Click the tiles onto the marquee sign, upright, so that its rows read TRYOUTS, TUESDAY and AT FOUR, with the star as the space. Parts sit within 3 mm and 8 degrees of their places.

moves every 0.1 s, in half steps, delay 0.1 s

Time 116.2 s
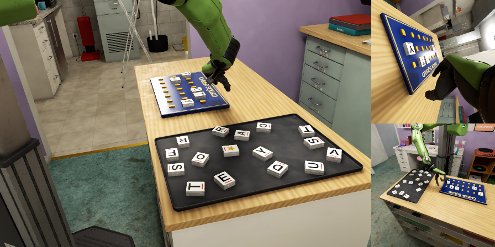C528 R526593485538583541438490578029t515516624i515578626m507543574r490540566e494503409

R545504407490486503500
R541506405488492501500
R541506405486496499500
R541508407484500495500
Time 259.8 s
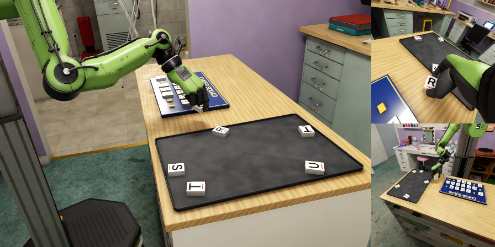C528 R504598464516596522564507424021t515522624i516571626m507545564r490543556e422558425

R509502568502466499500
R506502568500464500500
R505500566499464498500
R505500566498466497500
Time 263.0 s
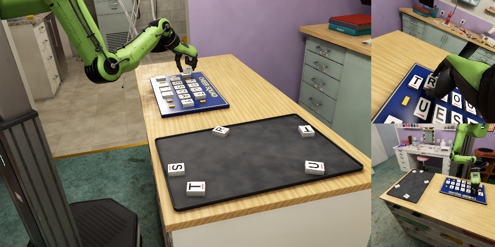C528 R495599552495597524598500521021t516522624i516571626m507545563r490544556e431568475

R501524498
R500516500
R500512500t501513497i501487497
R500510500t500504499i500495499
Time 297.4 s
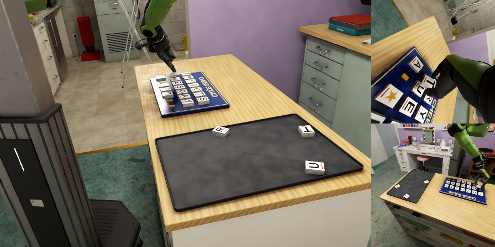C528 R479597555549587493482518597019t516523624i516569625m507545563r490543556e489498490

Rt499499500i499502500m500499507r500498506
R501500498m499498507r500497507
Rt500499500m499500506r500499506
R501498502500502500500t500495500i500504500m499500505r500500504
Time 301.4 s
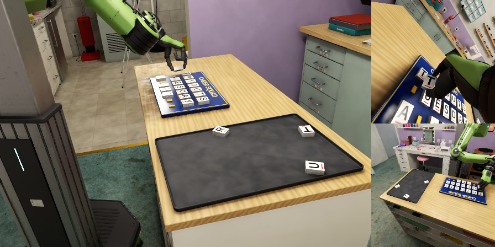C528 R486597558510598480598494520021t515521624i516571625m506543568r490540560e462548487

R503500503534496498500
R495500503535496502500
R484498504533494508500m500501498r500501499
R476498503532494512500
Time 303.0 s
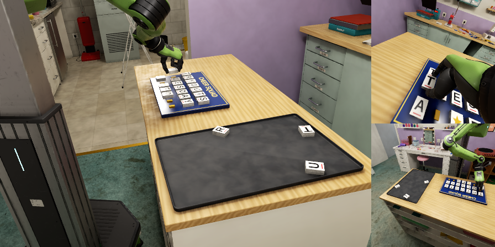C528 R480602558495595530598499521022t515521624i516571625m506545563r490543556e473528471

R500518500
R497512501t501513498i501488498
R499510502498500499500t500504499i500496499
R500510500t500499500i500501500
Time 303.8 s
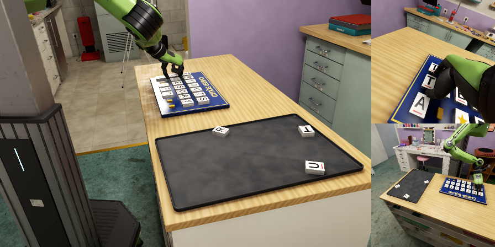C528 R480607558493596528598501521023t516520624i515572625m506545563r490543556e468534471

R500488500502500501500t499497500i500503500
R496476499504500499500
R486476498t500498500
R475482499501496503500t500500501m500499504r500499504
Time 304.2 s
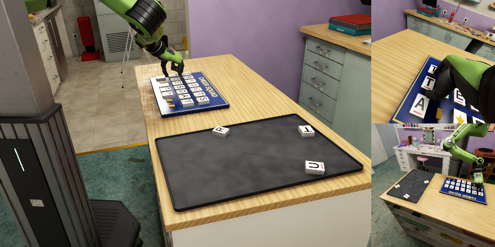C528 R479603558493595529598500521027t515517624i515575625m506545563r490543556e471530471

R467492498501494504500m500499506r500498506
R467502498500494506500t500501500i500501500m500500506r500497507
R478516495m500500506r500499505
R490526493499500504500m500500505r500500504
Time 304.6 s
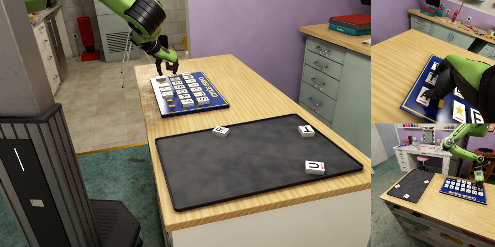C528 R473603558489595529597503524027t515518624i515576625m506544570r490540563e469532469

R495530490497502503500m500499504
R495538488496502505500i499499501
R497538489
R499536489i498496501
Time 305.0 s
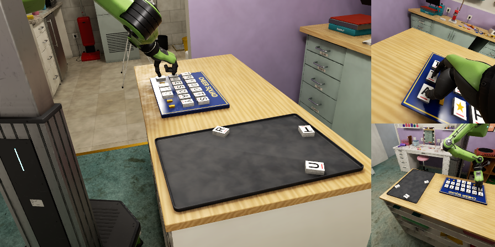C528 R472604558489595530597503524027t515518624i516578624m506543574r490540565e468533469

R499520496497500503500i498497501
R498500501499500502500i498498502
R496478501502500501500
R492460498504500499500i500501500
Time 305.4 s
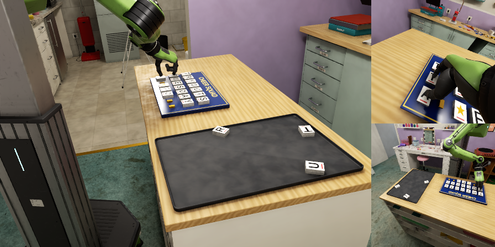C528 R473602559490595530597502524026t515518624i514575626m506543574r490540565e470530470

R493468496
Rr500500501
Ri500501500m500500501
hold
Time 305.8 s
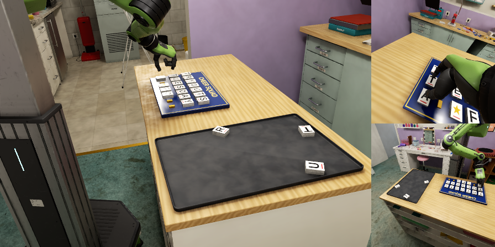C528 R472597558491595531597502524026t515518624i515575626m506543574r490540566e474525471

hold
hold
hold
R497500501
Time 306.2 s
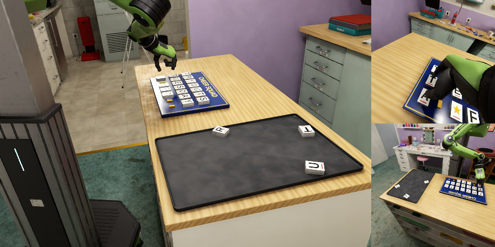C528 R472598558490595531597502524026t515518624i515576626m506543574r490540566e474525471

hold
hold
hold
B498500503
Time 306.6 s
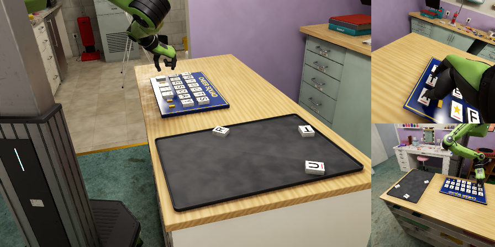C528 R472598558490595531597502524026t515518624i515576626m506543574r490540566e473526471

B492500513
B484500526
B475499540
R499498497 B467498551
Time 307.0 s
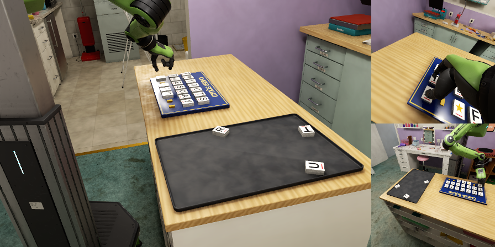C528 R468598560489595530596502529026t515518624i515576626m506543574r490540566e474526471

R498498499 B460498561
B456497567
R500500500500498500500 B453497573
B451497575
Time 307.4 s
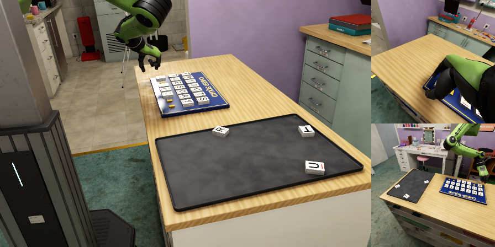C528 R452598561483595528588502547026t515518624i515576626m506543574r490540566e474526475

R500500500 B451497575
B453497574
B456497568
B461497561
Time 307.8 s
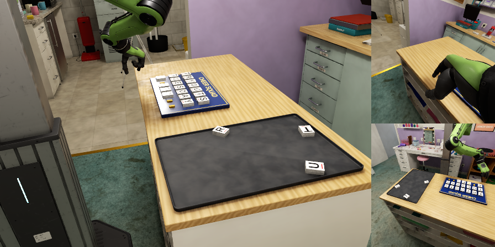C528 R434598559478595523575502566026t515518624i515576626m506543574r490540566e475526480

B467498551
B474498538
R501500502 B482499526
B491499513
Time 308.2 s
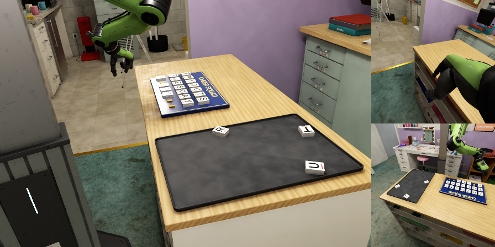C528 R423598555474595520565502576026t515518624i515576626m506543574r490540566e475526484

R501502502500502500500 B494499499
B488500484
B476500466
R505496491 B463501450
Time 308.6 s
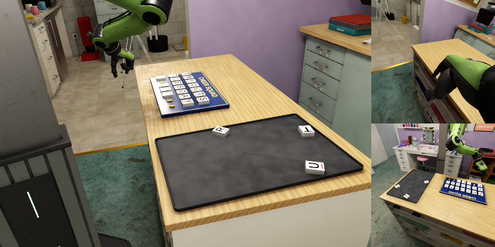C528 R427598552475595520567502574026t515518624i515576626m506543574r490540566e476526481

B454502438
B449503429
B447503426
R499500501 B448503429
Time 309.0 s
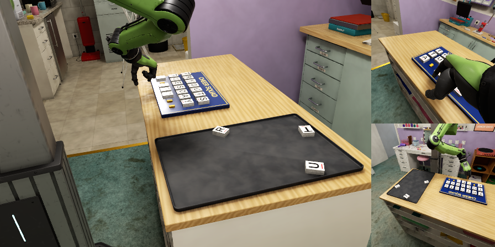C528 R456598519479595525579502561026t515518624i515576626m506543574r490540566e490525446

R499500502 B453503435
B461502444
R498500503 B471502458
R496500507 B482501475
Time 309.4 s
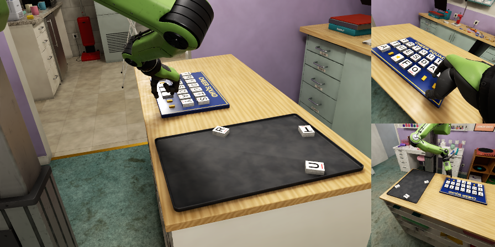C528 R477597485483594528589502546026t515518624i515576626m506543574r490540566e498525405

R495502509
R495502509
hold
hold
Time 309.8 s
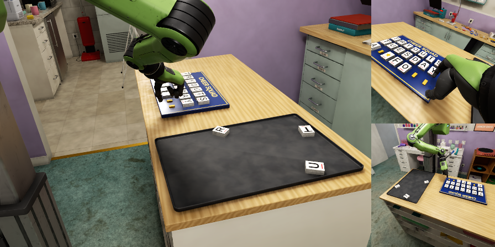C528 R479598481485595528590502543026t515518624i515576626m506543574r490540566e498526395

hold
hold
hold
hold
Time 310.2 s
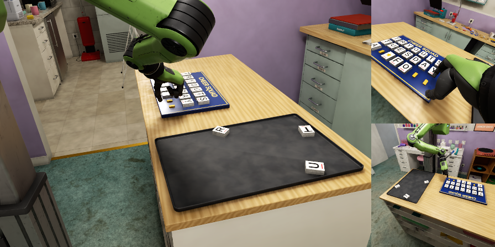C528 R479598481484595528590502544026t515518624i515576626m506543574r490540566e498526395

R533502527508500502500t500501500i501497499
R567504553515498502500t500507499i501491498m500500499r500500499
R585500561515498502500t500503500i500496500
R588494556513500501500t500508499i500492499m500500498r500500498
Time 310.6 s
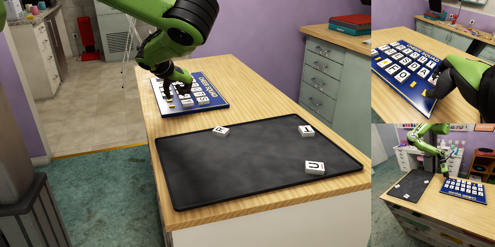C528 R490598490483592536590499545019t515522624i516570625m506543574r490540566e502520401

R591490546511500497500t499497501i499504501m500500501r500500501
R596490537507502495500r500500501
R598490525506504494500
R601492515503504495500t500498500i500502500
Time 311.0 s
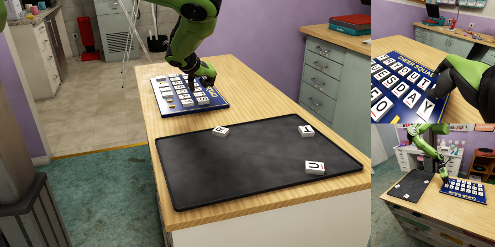C528 R508596497485590541590495544022t515521625i515573625m506543574r490540566e505512407

R603492504500506496500
R601494494500508496500
R600496484498508495500
R600498473497510494500
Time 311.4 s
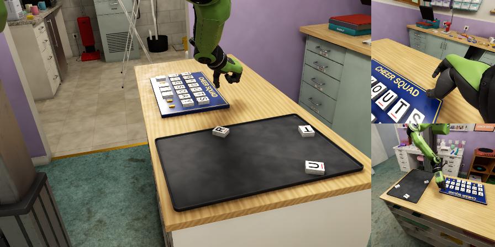C528 R533595497490590542592491539024t515520624i515574625m506543575r490540566e508504413

R596498462496510495500
R591500454496512498500
R586502444496512500500
R580504437495512502500
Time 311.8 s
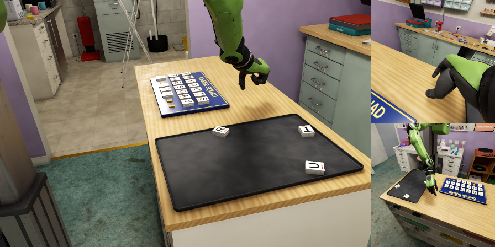C528 R551595489495591541594491533024t515520624i515574625m506543575r490540566e508503414

R574504429495512502500
R569506421494514503500
R560506417494514506500
R553506413495514509500
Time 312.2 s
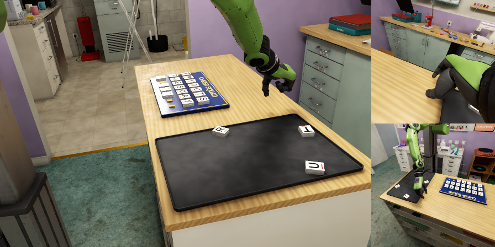C528 R567596473496593537597494525024t515520624i515574625m506543575r490540566e508502412

R545508406495516509500
R540508403496516511500
R532506401497514514500
R524504399498516515500
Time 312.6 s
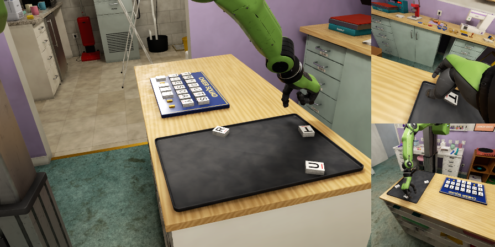C528 R576598453492593535599503514024t515519624i515574625m506543575r490540566e508503408

R514500396499518518500
R507500401501516519500
R502498439500510512500
hold
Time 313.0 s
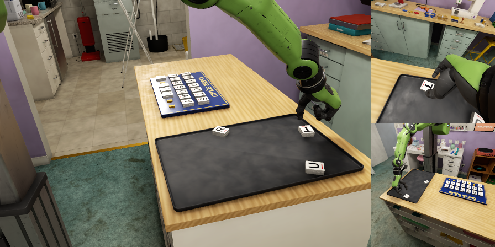C528 R579598432484592537599516502024t515519624i515574625m506543575r490540566e507505402

R499498502
hold
R495502504500500500500
R476512519498500504500
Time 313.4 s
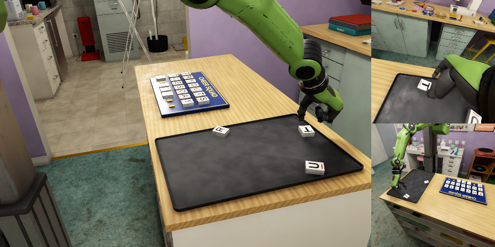C528 R579598431484592537599517502024t515519624i515574625m506543575r490540566e507505401

R458524534495502504500
R466530529496506495500
R482530513497508485500
R492524502502504485500
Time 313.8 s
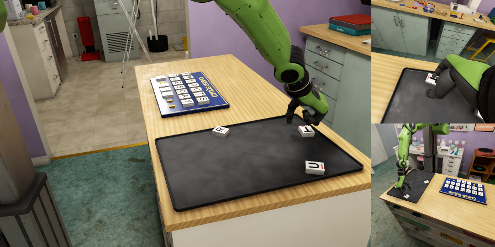C528 R573603436486593535599515498024t515519624i515574625m506543575r490540566e508503403

R495516497
R489506494501498503500
R484498496498498512500
R490486497498494520500
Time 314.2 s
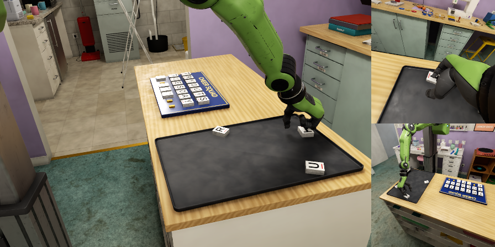C528 R571606436489593535599512498024t515519624i515574625m506543575r490540566e507505401

R505472496501490523500
R529462480505490512500
R543460464507492499500
R530476471
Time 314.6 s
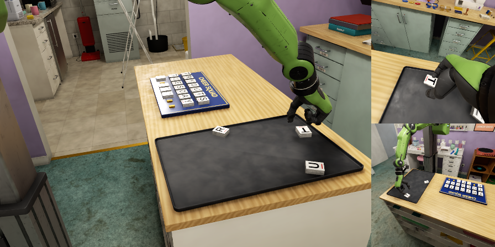C528 R574600433477591536597523504024t515519624i515574625m506543575r490540566e507503402

hold
R502500501
hold
hold
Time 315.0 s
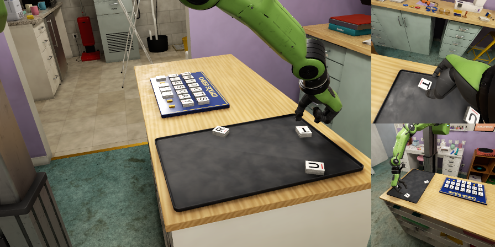C528 R577598430478590537597522506024t515519624i515574625m506543575r490540566e507505401

hold
R500508509501502494500
R498518520500504488500
R497522521501506487500
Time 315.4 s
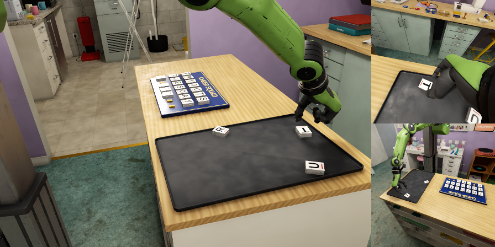C528 R577599432481591537598519505024t515519624i515574625m506543575r490540566e506506400

R498522517501506487500
R499522511502506485500
R498522508502506485500
R498522504502504488500
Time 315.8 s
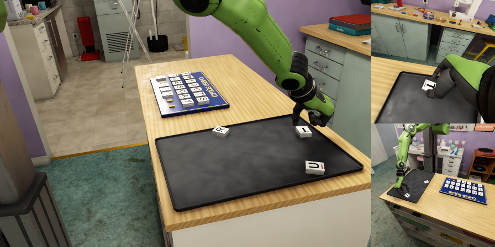C528 R577604435492592538600508500024t515519624i515574625m506543575r490540566e506508400

R497524501505500491500t500505500i500496500
R498524499506500494500t500506500i500495500
R498522499i500495500
R500512500501500498500t500505500i500495500
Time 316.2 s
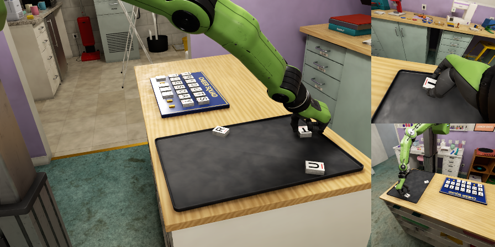C528 R577609435498591541600503500018t515524624i515570625m506543575r490540566e503516397

Rt500500499i500499500
Rt501507498i501495499m500500499r500500499
Rt501512497i501489497m500500497r500500497
R498492499t501514497i501487497
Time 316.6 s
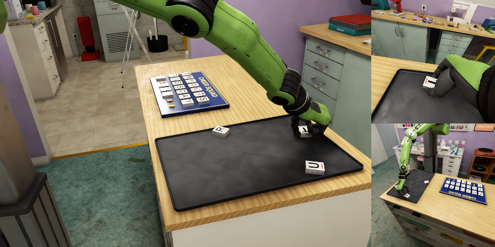C528 R577610435498591541600502500016t515525624i516569625m506543574r490541566e502518397

R498482499498500504500t500508499i500493499m500500497r500500497
R499468502493500508500t501506499i501494499m500500497r500500497
R501462507492498510500m500500497
R501464528492486507500i501493498m500500497r500500497
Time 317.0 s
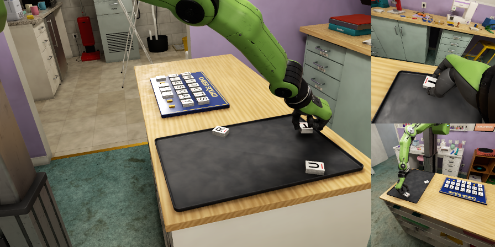C528 R577605435495592538600506500015t515526624i515569626m506543570r490541561e504512398

R496470548494472503500
R491474557496464500500t500506499m500500497r500501497
R488476555497462501500
R478482547498464504500
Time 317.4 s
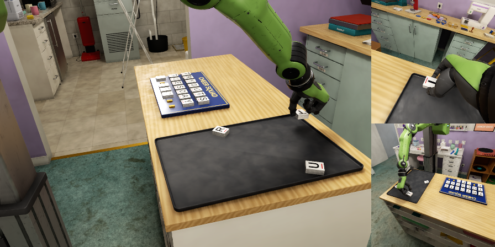C528 R576599445486594532598508520015t515525624i515568625m507543567r490541558e507506404

R468492537500464504500m500501498r500501499
R463496530502464505500
R459498525501464507500
R456498521501464507500
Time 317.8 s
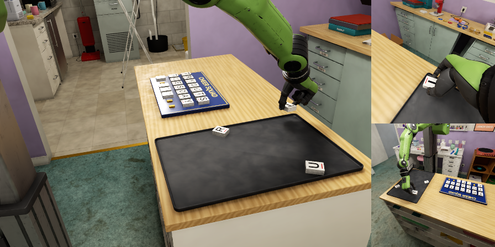C528 R569598453475593527589511545016t515525624i515568625m507544564r490542557e507505406

R455500519503464506500
R454500513504464505500
R453500511506464506500
R453498506506464506500
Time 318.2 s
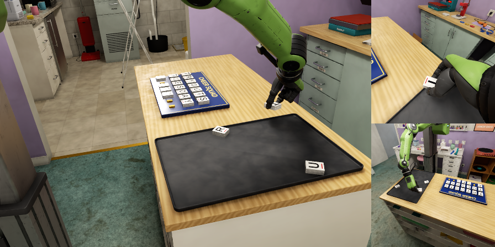C528 R557598456463591520570513570016t515525624i515568625m507544564r490542557e507506406

R452498501506466506500
R452500496509466505500
R451500494511466506500
R451500489511466504500
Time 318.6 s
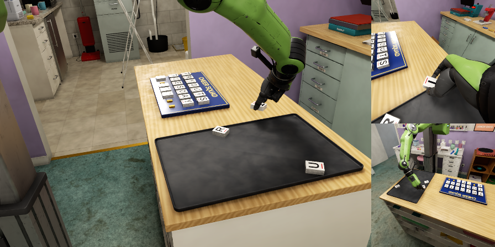C528 R548598456457589515552511584016t515525624i515568625m507544564r490542557e507508406

R455500487510468503500
R472500489506480501500
R489500496
hold
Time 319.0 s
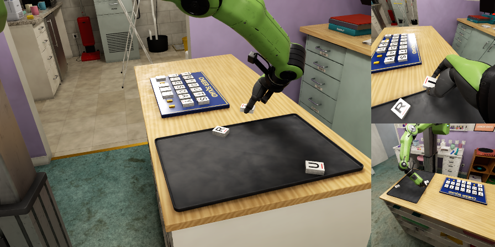C528 R541598454453587512536507593016t515525624i515568625m507544564r490542557e506510404

hold
hold
B501500507
B502500518
B504500532
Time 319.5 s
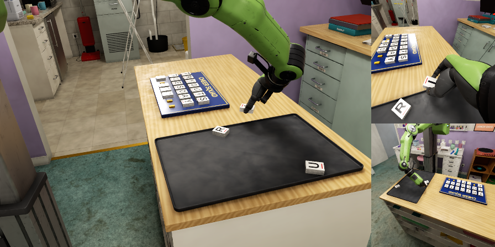C528 R540598455453587512535507593016t515525624i515568625m507544564r490542557e506509405

R497498505 B505500543
R497498505500498500500 B507500553
B508500562
R499500502 B508501568
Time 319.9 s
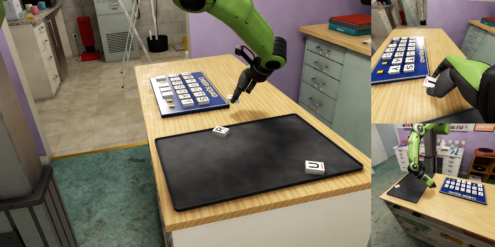C528 R531598477451587505523507597016t515525624i515568625m507544564r490542557e503509422

R497500503 B508501573
Rt499507498i501494499 B509501575
B509501576
B508501572
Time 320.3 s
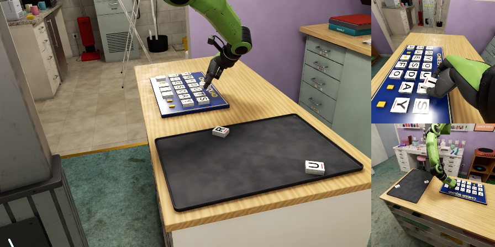C528 R508598511452587495501506600016t515525624i515568625m507544564r490542557e493509452

B508501567
B507501561
B506501552
R501500497t502506499 B504501542
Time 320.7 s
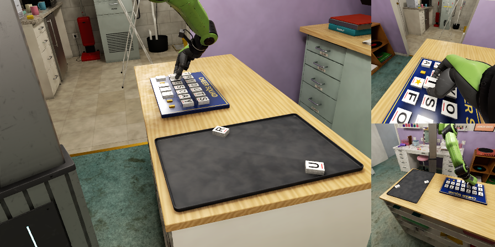C528 R478598540454587484479507597016t514526624i515569625m507544564r490542557e476509481

R503500496 B503501530
B501501517
hold
R505500498
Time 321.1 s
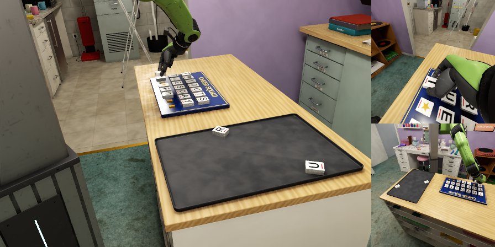C528 R467598547455587481472507596016t515526624i515569625m507544564r490542557e471509487

hold
hold
hold
R503516497503508503500 B500500500
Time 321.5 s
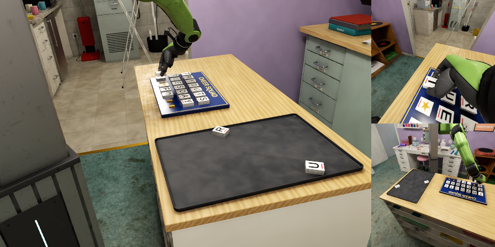C528 R468598547455587481472506596016t515526624i515569625m507544564r490542557e471510486

R508530492506514504500
R507532490506512499500
R503524497504506494500
R498516501504502494500
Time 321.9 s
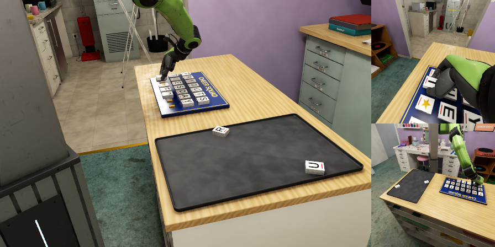C528 R469603546453587487478503598016t515526624i515569625m507544564r490542557e471514483

R496512502502500495500t500505499i500495499
R498510501502500495500t500502500i500498500
R500510500502502495500t500499500i500501500
Rt500498500i500502500
